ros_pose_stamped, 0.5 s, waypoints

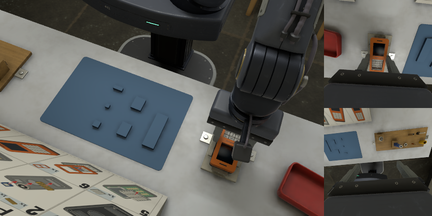R 427 -163 1075, 0 0 -100, 0 -100 0, 110. L 448 352 838, 0 0 -100, 1 -100 0, 47. Camera 735 313 1386, -47 -18 -87, -40 91 3
right_pose: {position: {x: 0.4267, y: -0.1626, z: 1.0750}, orientation: {x: 1.000, y: 0.000, z: -0.001, w: 0.000}}
right_gripper: {position: 0.1100}
left_pose: {position: {x: 0.4481, y: 0.3525, z: 0.8376}, orientation: {x: -1.000, y: -0.006, z: 0.001, w: 0.002}}
left_gripper: {position: 0.0471}

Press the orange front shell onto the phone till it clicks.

right_pose: {position: {x: 0.4265, y: -0.1627, z: 1.0751}, orientation: {x: 1.000, y: 0.000, z: -0.001, w: 0.000}}
left_pose: {position: {x: 0.4449, y: 0.3518, z: 0.8307}, orientation: {x: -1.000, y: -0.008, z: 0.001, w: -0.002}}
left_gripper: {position: 0.0360}
